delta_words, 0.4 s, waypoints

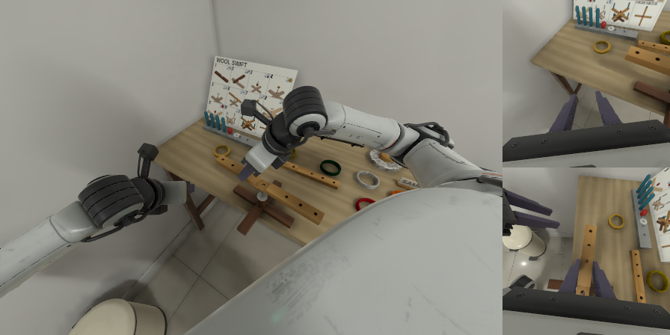R -13 364 321, -38 88 28, 59 0 80, 29. L -210 414 301, -2 77 64, 100 0 3, 46. Base. Head -32 47. Camera 488, 0 73 68, 100 0 0

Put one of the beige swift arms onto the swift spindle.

R left 2 down 1 near 1 tipaway 0 close 9 L right 0 cw 1 B500500500 E501500
